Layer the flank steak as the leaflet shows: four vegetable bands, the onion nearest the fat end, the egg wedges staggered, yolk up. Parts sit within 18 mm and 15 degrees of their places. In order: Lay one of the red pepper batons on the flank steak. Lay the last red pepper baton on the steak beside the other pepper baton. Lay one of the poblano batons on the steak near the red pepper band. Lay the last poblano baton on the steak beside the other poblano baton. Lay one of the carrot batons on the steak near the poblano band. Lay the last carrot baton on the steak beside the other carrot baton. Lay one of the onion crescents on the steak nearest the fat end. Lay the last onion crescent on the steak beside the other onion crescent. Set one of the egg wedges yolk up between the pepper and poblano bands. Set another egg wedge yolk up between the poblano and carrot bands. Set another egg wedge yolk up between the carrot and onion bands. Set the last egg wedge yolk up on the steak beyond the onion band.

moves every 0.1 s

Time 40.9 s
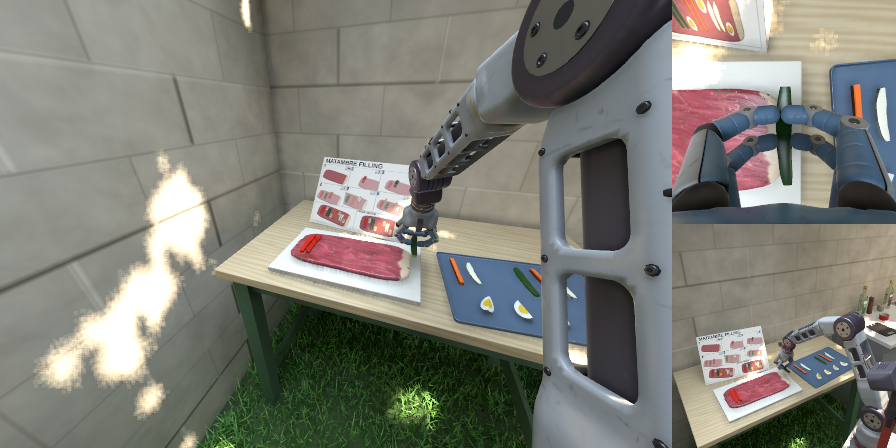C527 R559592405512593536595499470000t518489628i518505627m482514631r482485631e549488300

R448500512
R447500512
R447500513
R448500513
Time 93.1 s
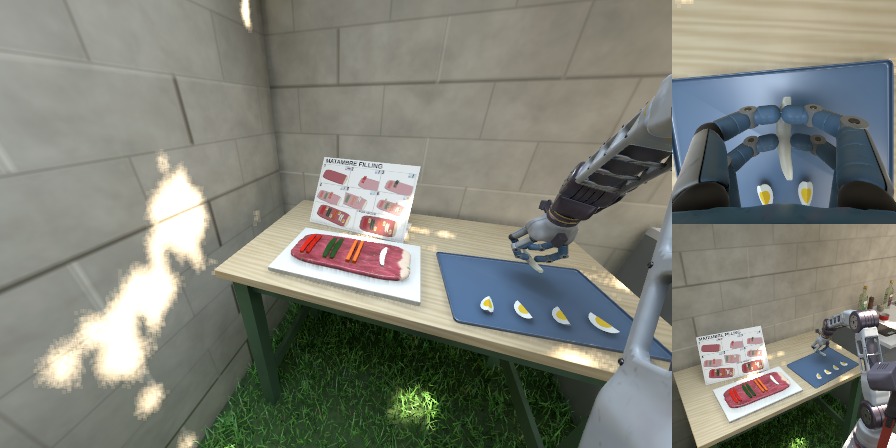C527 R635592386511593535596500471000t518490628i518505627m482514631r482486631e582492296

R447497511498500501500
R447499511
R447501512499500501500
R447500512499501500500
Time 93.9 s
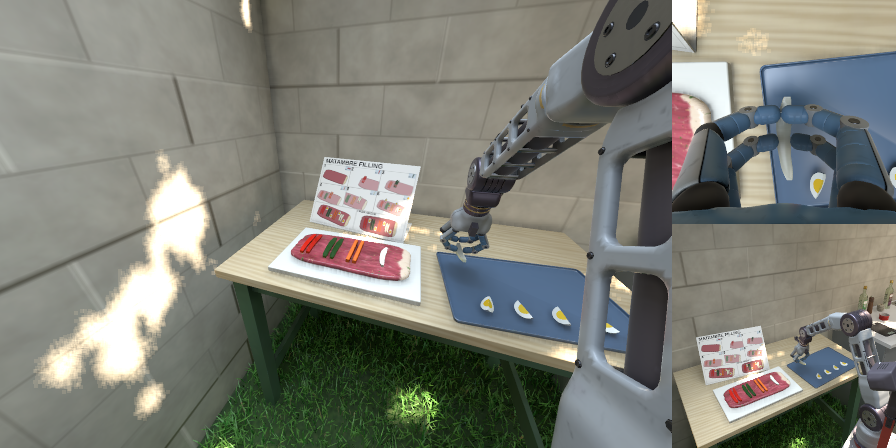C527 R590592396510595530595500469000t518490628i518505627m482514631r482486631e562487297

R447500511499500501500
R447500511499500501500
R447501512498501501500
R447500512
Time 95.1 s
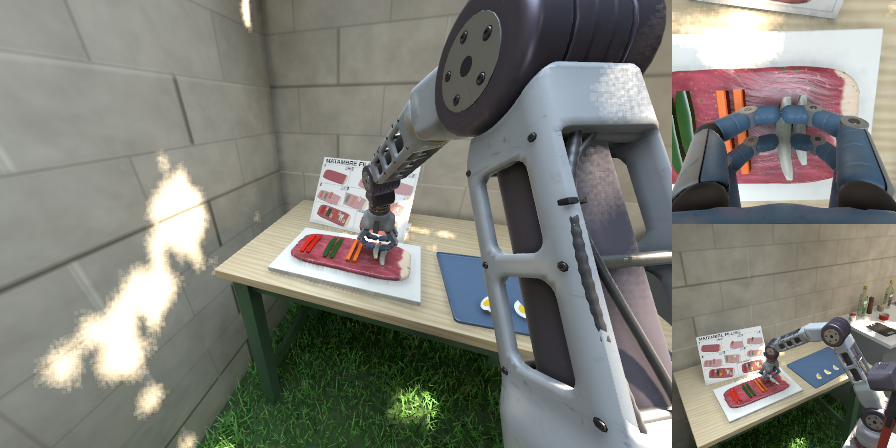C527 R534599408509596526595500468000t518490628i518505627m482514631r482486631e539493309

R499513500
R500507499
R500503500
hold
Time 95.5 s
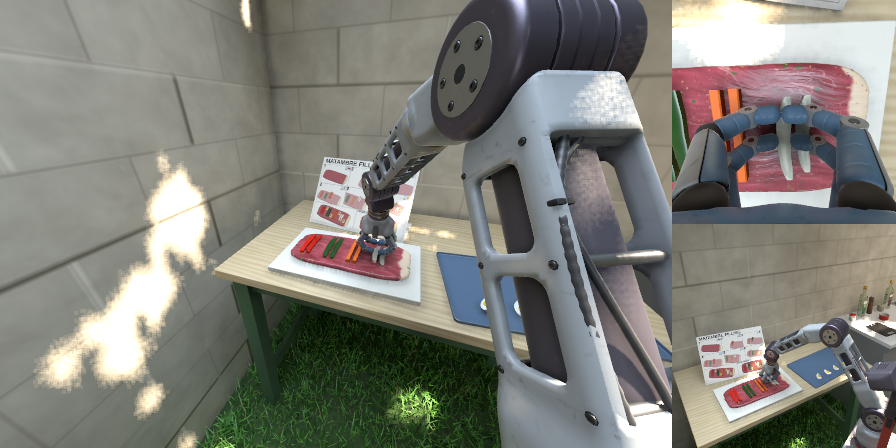C527 R534602408509596527595500468000t518490628i518505627m482514631r482486631e539494311

R500500500
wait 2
Rt500498501i500503501m500494497r500506497
Rt500494502i500510503m500501499r500499499
Rt500491503i500513504m500505500r500495500
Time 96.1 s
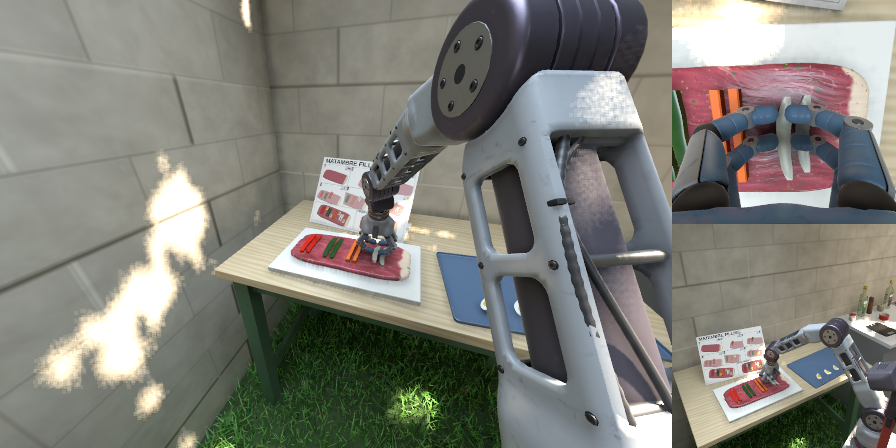C527 R534602408509596527595500468010t518486629i518511629m482515630r482486630e539494311

Rt500493502i500511503m500506500r500494500
hold
Ri500503500m500502500
hold
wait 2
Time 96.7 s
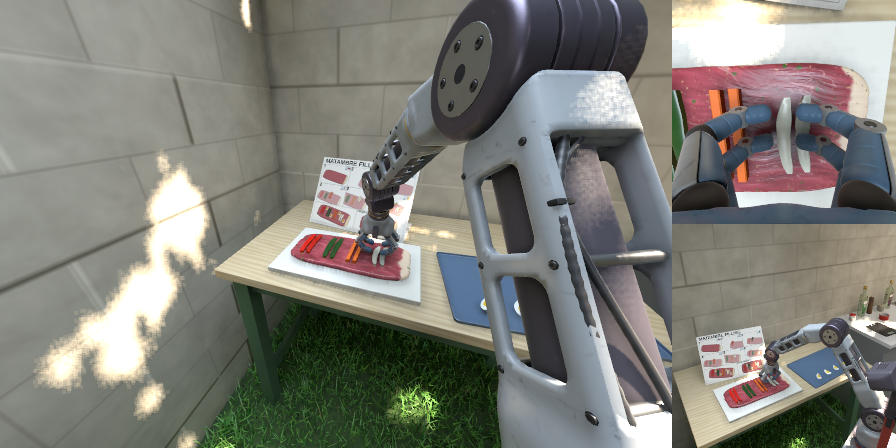C527 R534602408509596527595500468024t518480631i518520631m482520631r482480631e539494311

R500495500t500499500i500501500m500501500r500499500
R501489499t500495500i500505500m500504500r500496500
R508482495500501500500t500495500i500505500m500505500r500495500
R516480490500502500500i500504500
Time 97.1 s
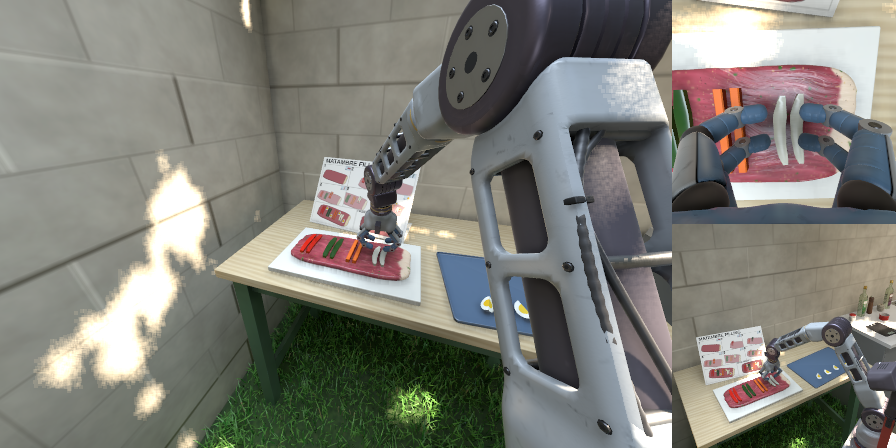C527 R536597406509596527595500467032t518476631i518524631m482524631r482476631e540493308

R528483482501503500500
R538490475501503500500
R543495472501504499500
R544498472500504499500
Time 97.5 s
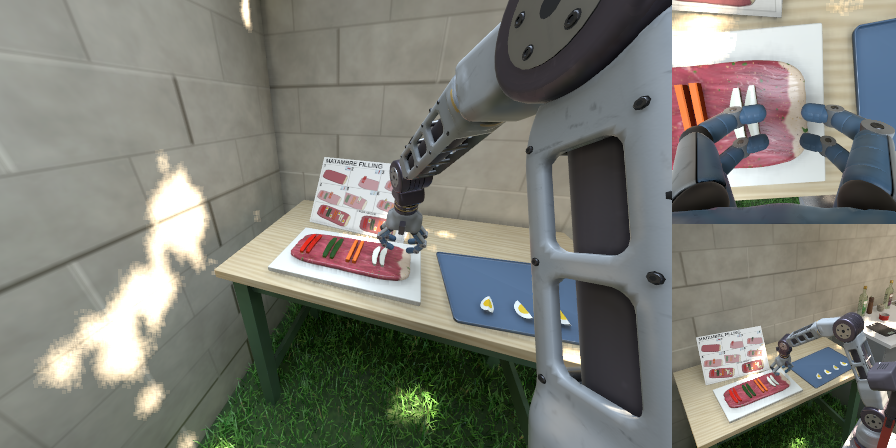C527 R552593396511595528593500463034t518475631i518525631m482525631r482475631e546487299

R543500471500504499500
R544500471501505499500
R543500471501505499500
R544499471501505499500
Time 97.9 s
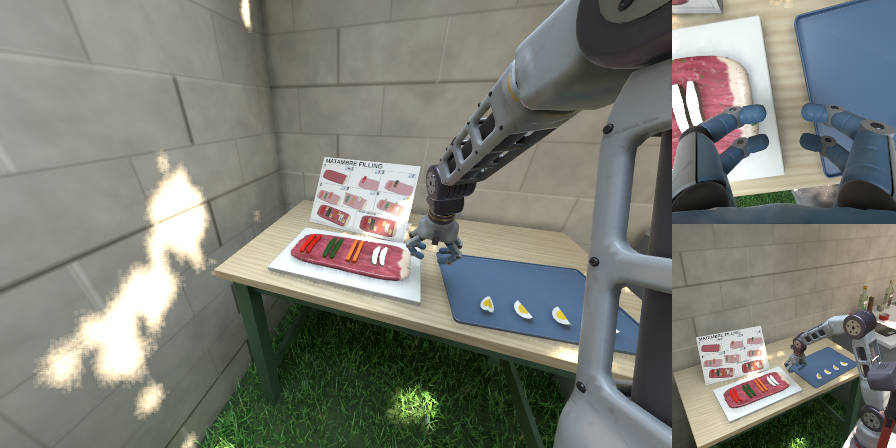C527 R571593384514595528590500457034t518475631i518525631m482525631r482475631e552482289

R543499472501504499500
R544500472501504499500
R543501471500505499500
R542502472501505499500
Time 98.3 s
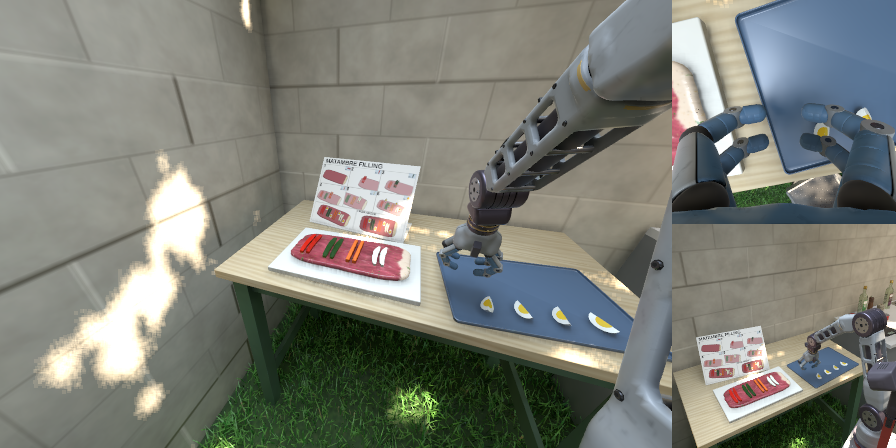C527 R589593372516594529587500451034t518475631i518525631m482525631r482475631e556480281

R538505475501504499500
R532509480500503499500
R520515486500503499500
R511517493
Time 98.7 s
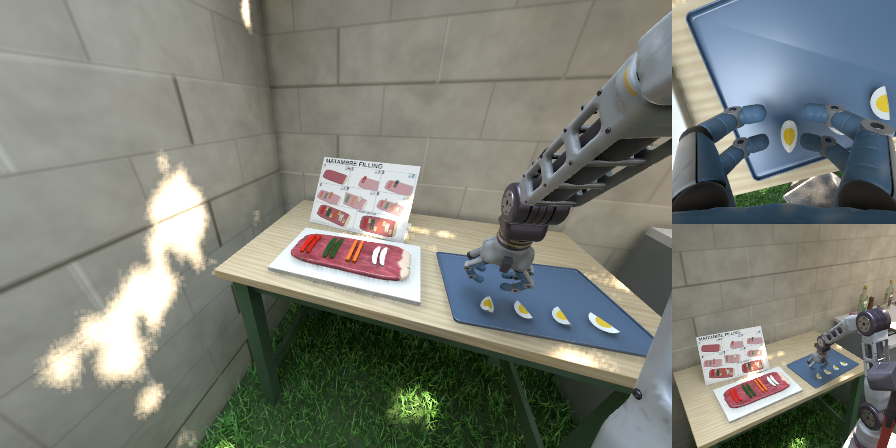C527 R601598364518594529585500447034t518475631i518525631m482525631r482475631e560479279

R504514497500502500500
R501509499500501500500
R500505500
hold
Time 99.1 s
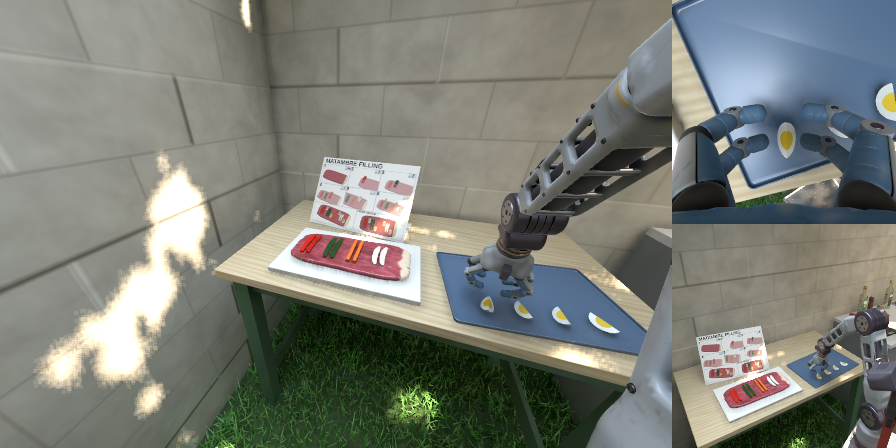C527 R601601364519594529584500446034t518475631i518525631m482525631r482475631e561480281

hold
hold
R499508498
R499517496
R499522496
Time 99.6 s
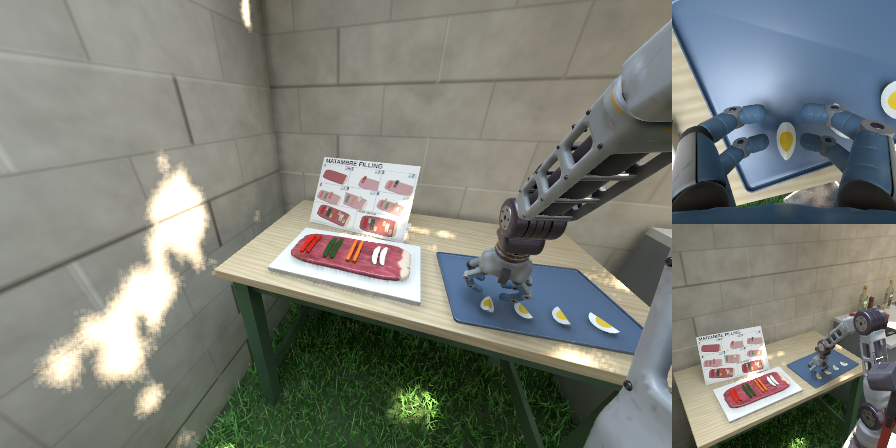C527 R601605363519594529584500446034t518475631i518525631m482525631r482475631e562481283

R500520498
R500515499
R500508499
R500503500
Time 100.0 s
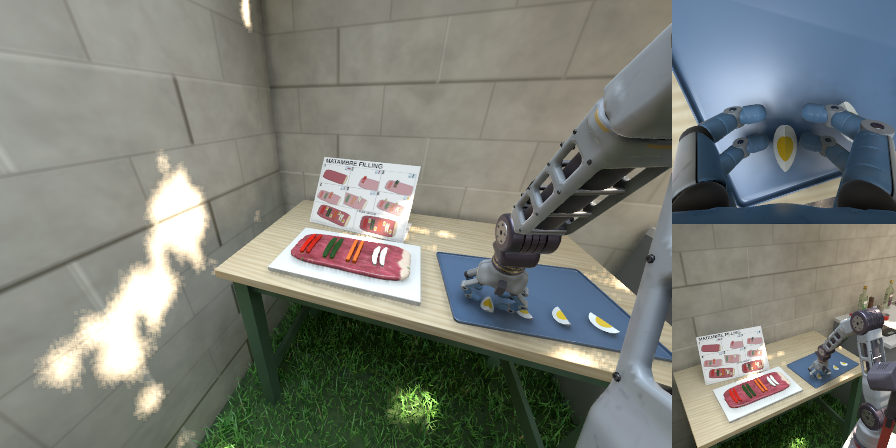C527 R601611363519594529584500446034t518475631i518525631m482525631r482475631e564483287

hold
R500500500
hold
Rt500504500i500498500m500498500r500502500
Rt500507500i500495500m500495500r500505500
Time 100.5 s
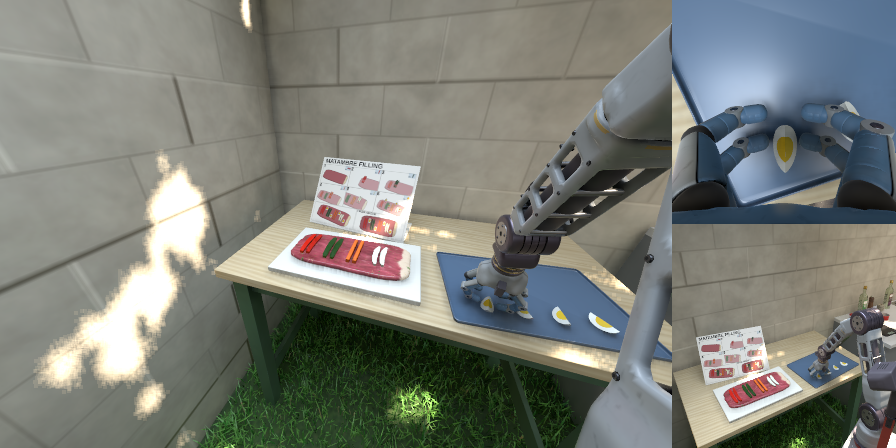C527 R601612363519594529584500446031t518477631i518524631m482524631r482476631e564483287

R500501500i500495500m500495500r500505500
Ri500495500m500495500r500505500
R500502500i500495500m500495500r500505500
Rt500501500i500495500m500495500r500505500
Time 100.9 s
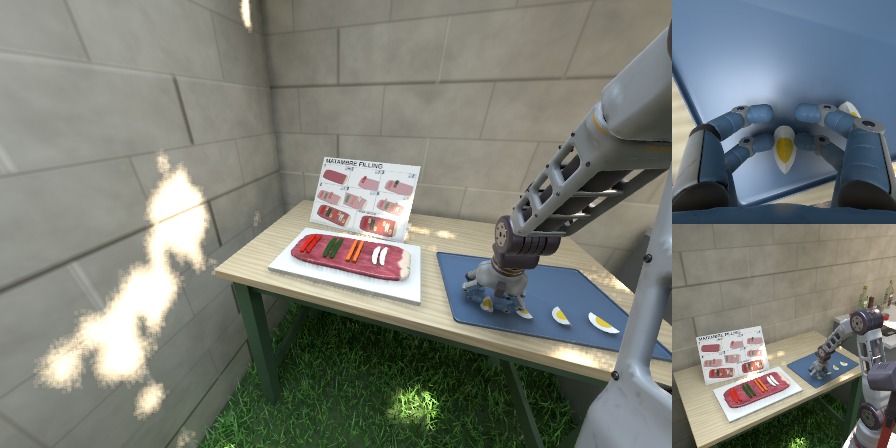C527 R601612363519594529584500446020t518482631i518518631m482518631r482482631e564483287

R500501500t500502500m500499500r500501500
R500502500t500499499i500499499m500498499r500503499
Rt500500498i500496497m500494497r500506497
Rt500500498
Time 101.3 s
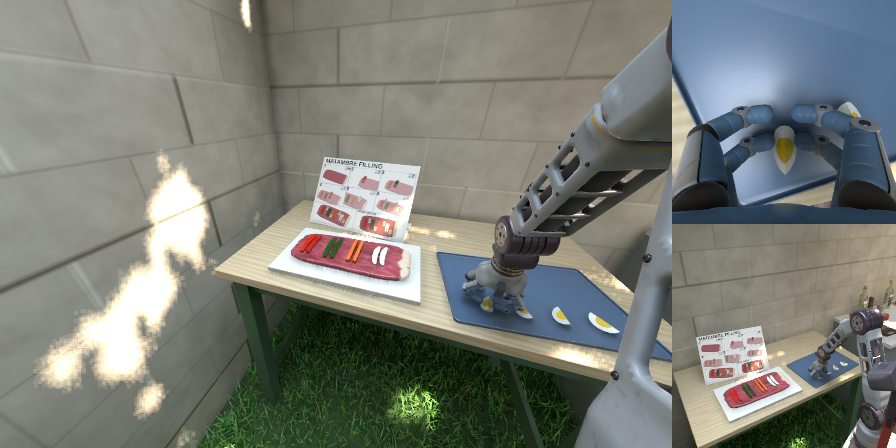C527 R601612363519594529584500446015t518483630i518514629m482518630r482482630e564483287

R500501500t500501499
Ri500499500
R500500500
R500497500
R500493500
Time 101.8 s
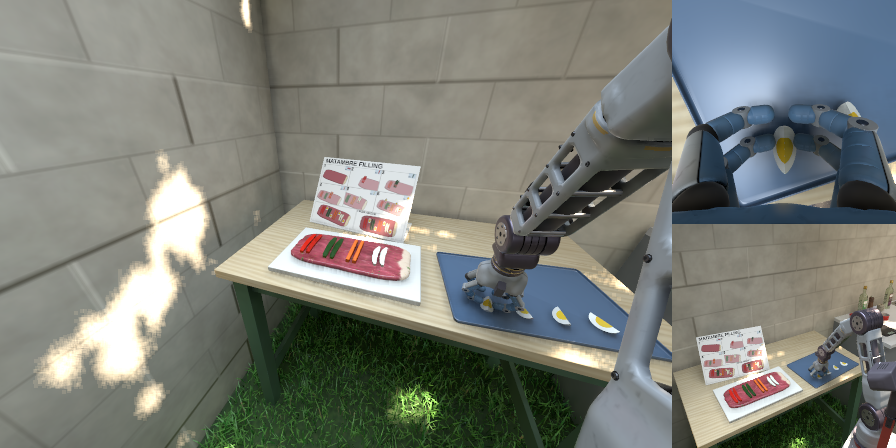C527 R601612363519594529584500446013t518483629i518512628m482518630r482482630e564483287

R500484500
R500478500
R500478500
R500485500
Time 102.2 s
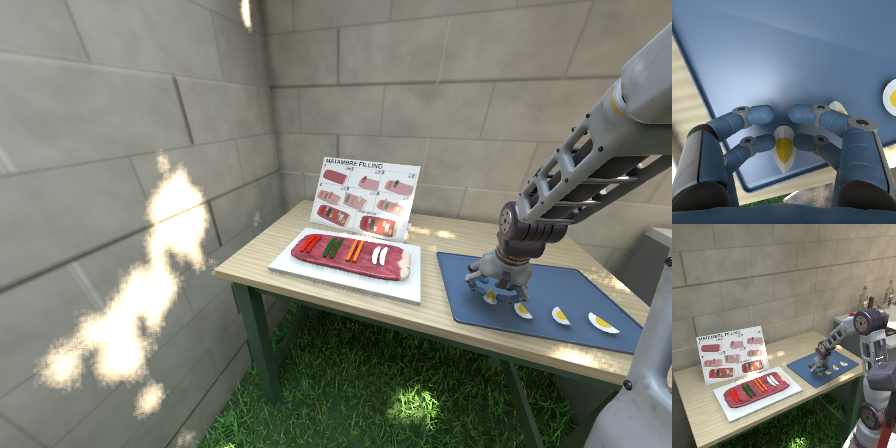C527 R601604363519594529584500446013t518483629i518512628m482517630r482482630e562481282

R500492500
hold
hold
R495495504
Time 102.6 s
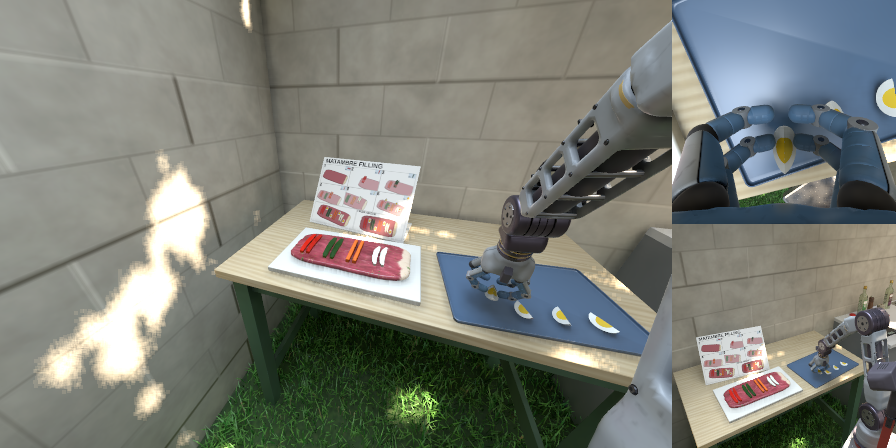C527 R601602363519594529584500446013t518483629i518512628m482517630r482482630e561480281

R488490509500499500500
R479485514500498500500
R472482518501498500500
R464481523501498500500
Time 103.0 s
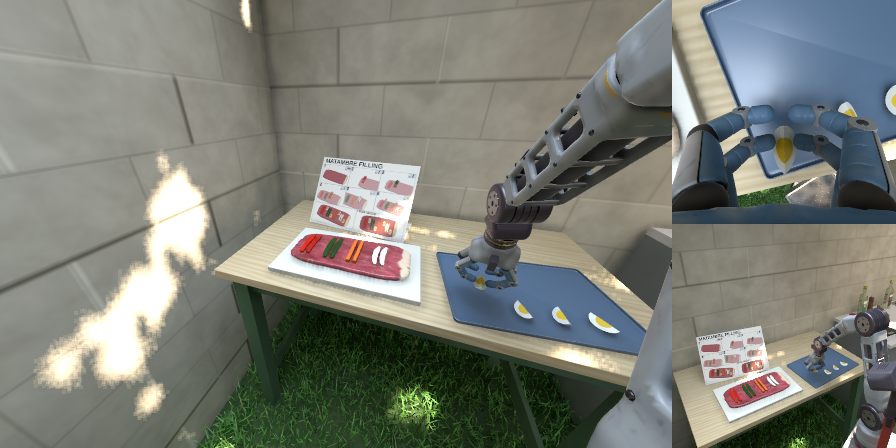C527 R595597367518594529585500448013t518483629i518512628m482517630r482482630e558479279

R459483526500497500500
R456488528500497500500
R456493529501497500500
R455497529501497500500
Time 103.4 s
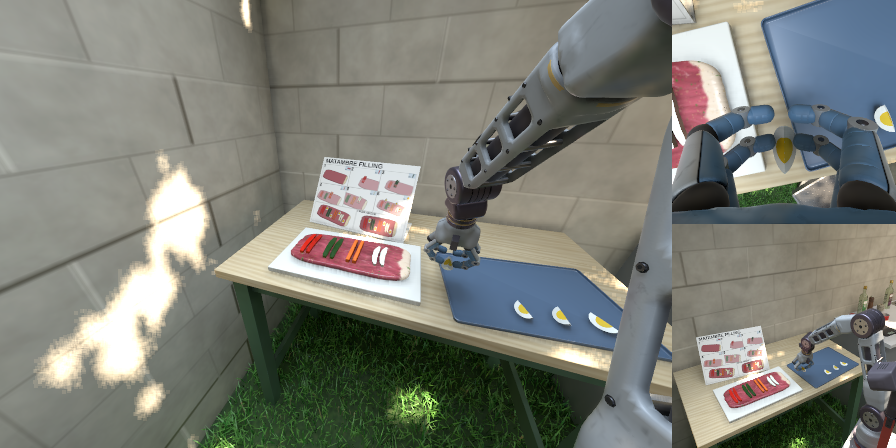C527 R575591379518594531587500451013t518483629i518512628m482517630r482482630e552480283

R455498529501497500500
R455500529501496500500
R455500529501496500500
R455500529501496500500
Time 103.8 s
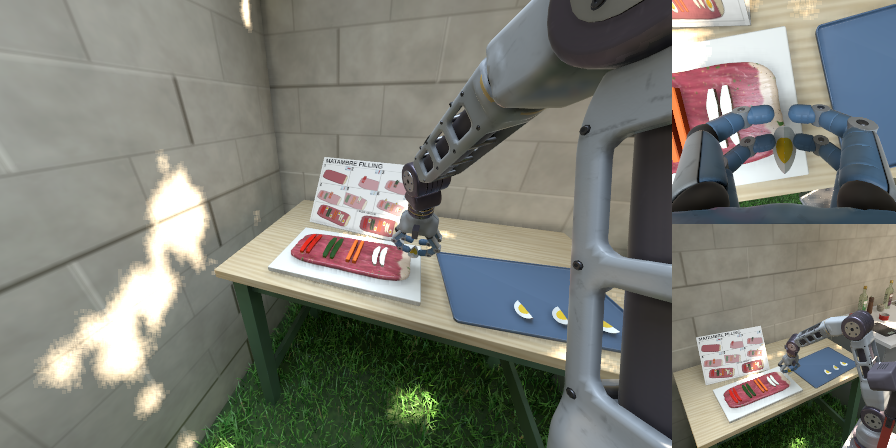C527 R556590392517593532590499455013t518483629i518512628m482517630r482482630e547483291

R455500529501497500500
R455501529501497500500
R455501529501496500500
R455500529501496500500
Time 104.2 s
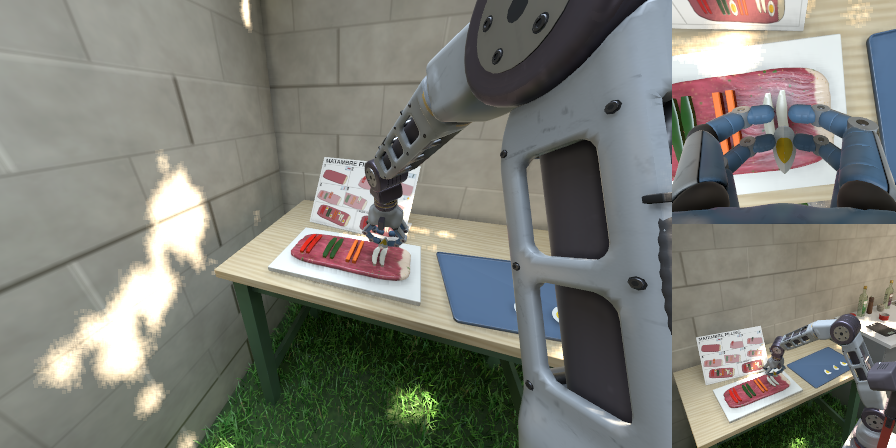C527 R537590404516593534592499460013t518483629i518512628m482517630r482482630e540488301

R455500529501497500500
R455500529501497500500
R455500529501497501500
R455500529501497501500
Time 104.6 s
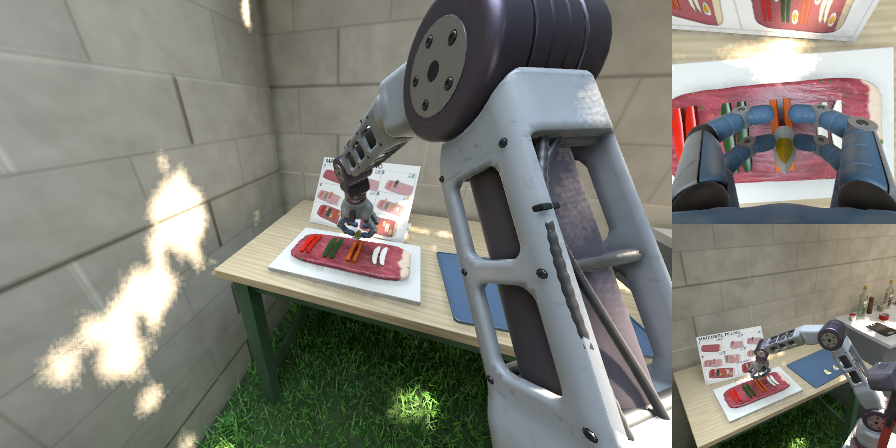C527 R518590416514592536593500464013t518483629i518512628m482517630r482482630e531495310

R455501529501497500500
R456504529501497500500
R459507527
R467514521501498500500
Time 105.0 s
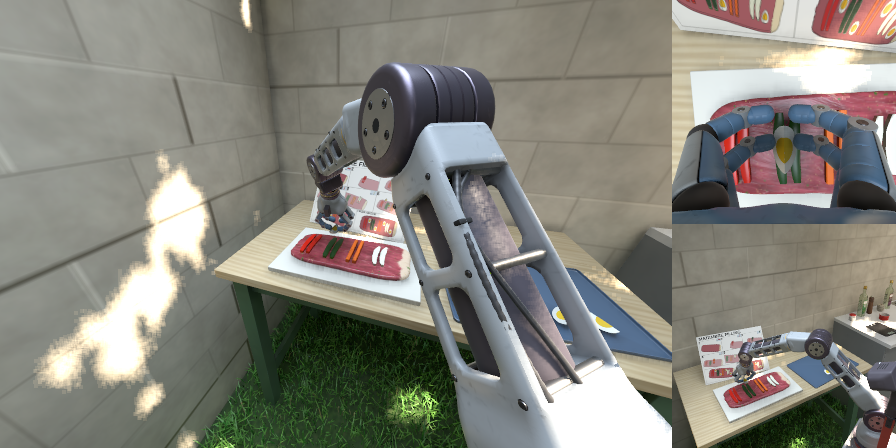C527 R499592428513592536594500467013t518483629i518512628m482517630r482482630e522506321

R477520514
R488522508
R496520503
R500513500
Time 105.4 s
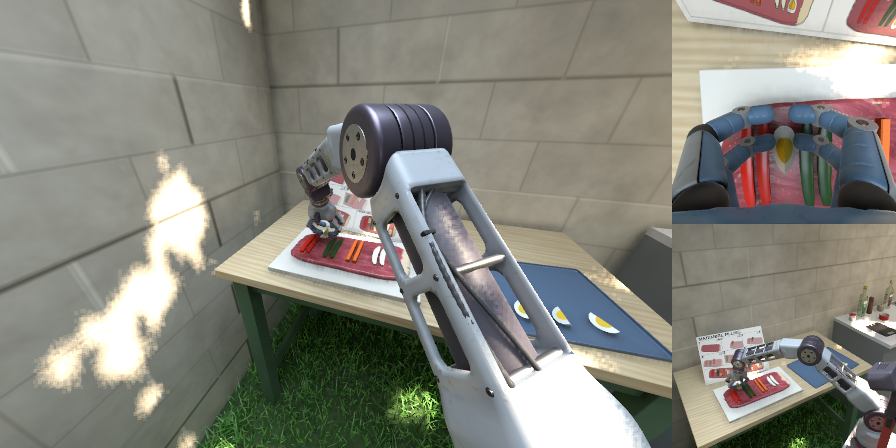C527 R493600432513592537595500468013t518483629i518512628m482517630r482482630e517513326

R500507500
hold
hold
hold
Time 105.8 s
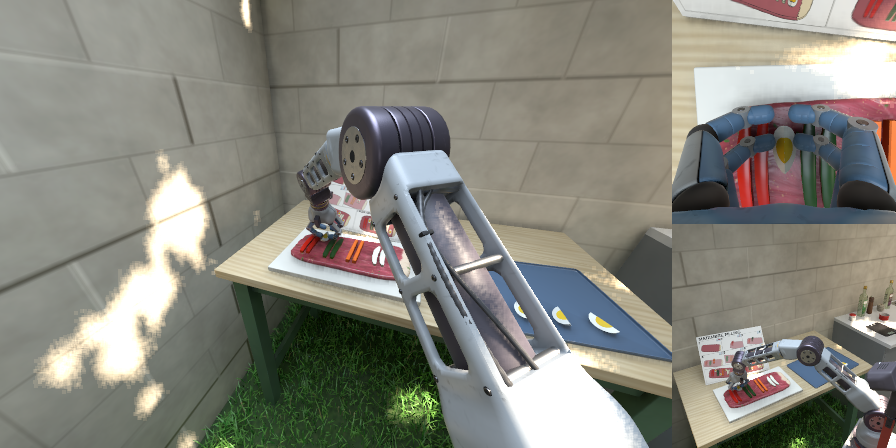C527 R493602432512592537595500468013t518483629i518512628m482517630r482482630e517513326

hold
Rt500499500i500501500m500496498r500504498
Rt500496501i500506501m500501499r500500499
Rt500493501i500510502m500505500r500495500
Rt500493502i500511502m500507501r500493501
Rt500496501m500506501
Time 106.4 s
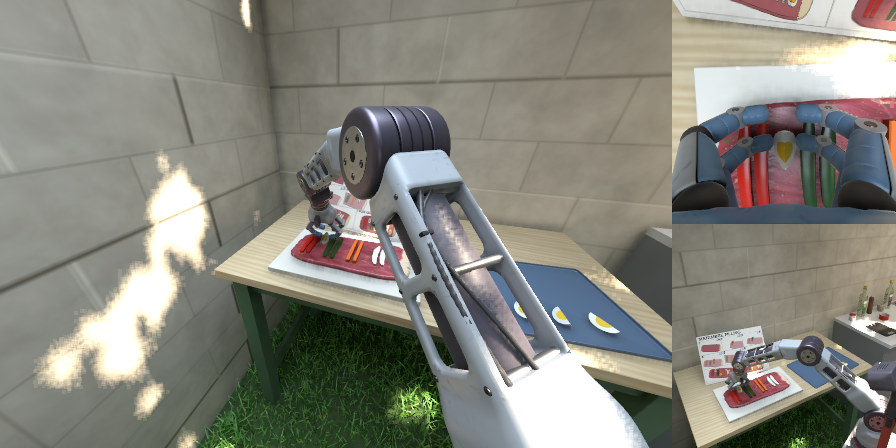C527 R493602432512592537595500468028t518477630i518521630m482521630r482479630e517513326

R500501500
Rr500499500
hold
hold
hold
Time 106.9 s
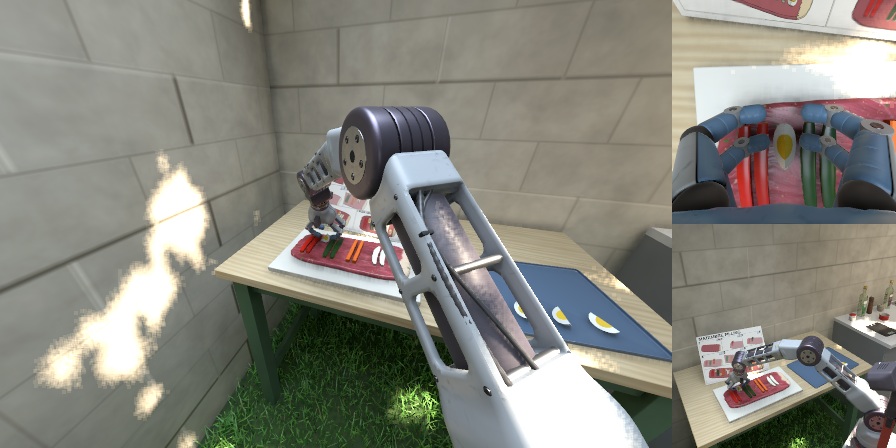C527 R493602432512592537595500468033t518475631i518525630m482525631r482476631e517513326

R500494500t500499500r500499500
R501487499
R507479496
R516476491500499500500
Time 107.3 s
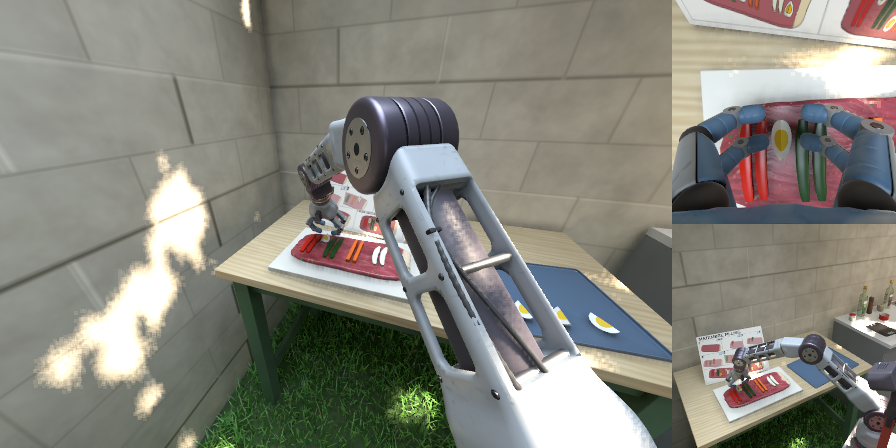C527 R495596431512592538595500469034t518475631i518525630m482525631r482475631e518511324

R530480483499498500500
R542487476499497500500
R548494473499497500500
R548498472500497500500
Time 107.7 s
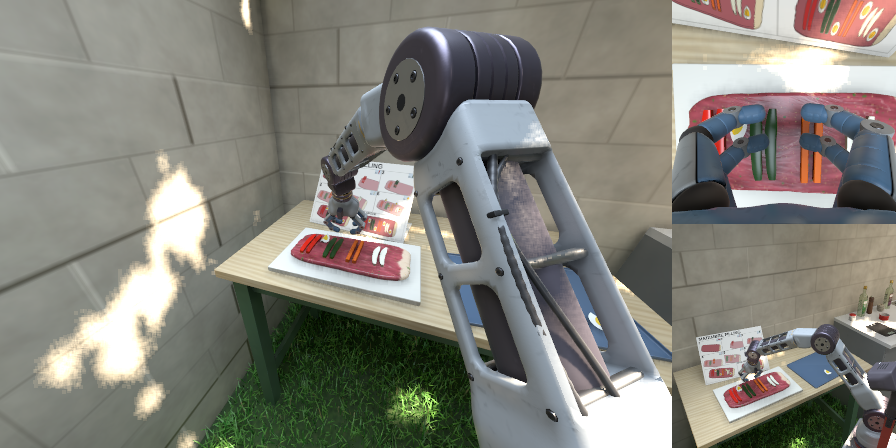C527 R512591421511592537596500473034t518475631i518525630m482525631r482475631e528500315

R548500472499497500500
R549499471499496500500
R549500472499496500500
R549500472499496500500
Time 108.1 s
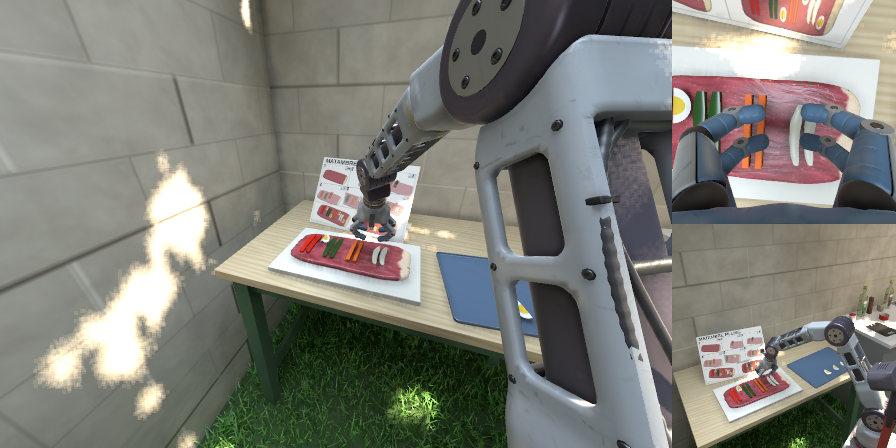C527 R533591409508592538598500478034t518474631i518525630m482525631r482475631e538490305

R548500473499496500500
R548499472499495500500
R548500472499495500500
R548500472499495500500
